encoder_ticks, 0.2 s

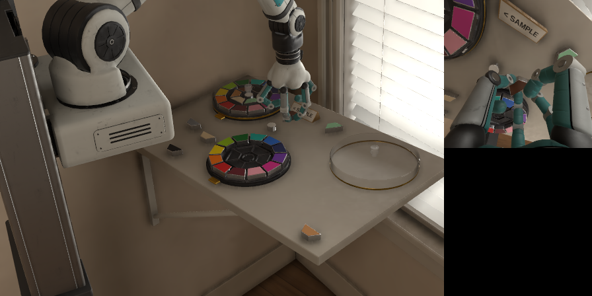R joints -29 62 85 0 33 124, 573 284 65, 0 0 -100, -9 -100 0, 22, tips 0 -19 147, 26 -9 108, 11 16 147, -11 16 147, -25 -9 108. Torso joints 874. Base. Camera -103 -1139 956, 27 80 -53, 93 -37 -8
1720,2749,3017,2051,2422,3459,22,0,-19,147,26,-9,108,11,16,147,-11,16,147,-25,-9,108,874,0,0,2048

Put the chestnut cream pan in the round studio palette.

1712,2729,3064,2049,2402,3184,7,0,-7,141,26,-9,109,8,7,144,-8,8,143,-26,-8,109,874,0,0,2048
